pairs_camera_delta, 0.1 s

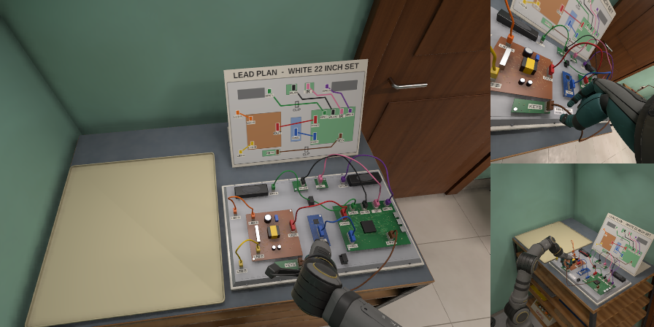R 153 229 662, 0 59 81, 49 -70 51, 9, tips 13 24 104, 13 55 105, 5 37 63. Base. Camera 1601, 0 -59 -81

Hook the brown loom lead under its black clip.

position x=+0 y=+1 z=+1 grip=+1 thumb thumb_x=+0 thumb_y=+1 thumb_z=+0 index index_x=+0 index_y=-1 index_z=+0 middle middle_x=+0 middle_y=+0 middle_z=+0 | base forward=+0 left=+0 turn_left=+0.0
